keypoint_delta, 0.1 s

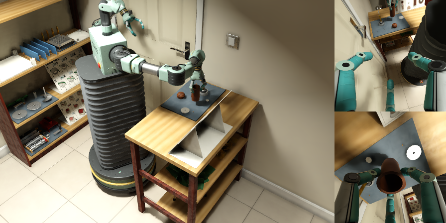R 162 1222 1720, 0 100 0, -99 0 11, 49, tips 0 -32 146, 29 17 146, -27 16 146. L -247 1052 2222, 53 64 -55, -50 -29 -82, 90, tips 0 53 147, 46 -26 147, -46 -26 147. Base. Camera 2183, -1 63 77, 100 2 0

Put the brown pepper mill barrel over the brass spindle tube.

R510441518485500502514500498t500517494i480488492m520488491 L500500500498499497502501504t500500499i500500500m500500500 B500500500
